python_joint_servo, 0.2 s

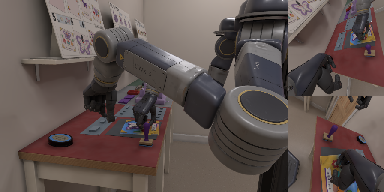R joints 10 17 -33 110 24 -97 -23, 396 -35 831, -7 -11 -99, 55 82 -13, 7, tips 17 31 106, 18 63 107, 6 43 74, -10 41 63, -22 40 58. L joints 68 68 -72 103 85 -76 -22, 467 234 948, 0 0 -100, -65 76 0, 12, tips 18 -28 107, 17 -67 108, 6 -43 74, -10 -40 66, -22 -39 59. Torso joints 540. Base. Camera 255 761 1144, 19 -96 -22, -98 -20 1
right.servo_j([0.169, 0.304, -0.583, 1.912, 0.423, -1.689, -0.398])
right.gripper.move(0.007)
right.move_thumb(0.017, 0.031, 0.106)
right.move_index(0.018, 0.063, 0.107)
right.move_middle(0.006, 0.043, 0.074)
right.move_ring(-0.010, 0.041, 0.063)
right.move_little(-0.022, 0.040, 0.058)
left.servo_j([1.192, 1.189, -1.260, 1.790, 1.480, -1.334, -0.375])
left.gripper.move(0.012)
left.move_thumb(0.018, -0.028, 0.107)
left.move_index(0.017, -0.067, 0.108)
left.move_middle(0.006, -0.043, 0.074)
left.move_ring(-0.010, -0.040, 0.066)
left.move_little(-0.022, -0.039, 0.059)
torso.move(0.540)
base.move(0.000, 0.000, 0.000)

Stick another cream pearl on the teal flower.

right.servo_j([0.169, 0.301, -0.584, 1.910, 0.422, -1.687, -0.401])
right.move_ring(-0.010, 0.041, 0.065)
right.move_little(-0.021, 0.039, 0.059)
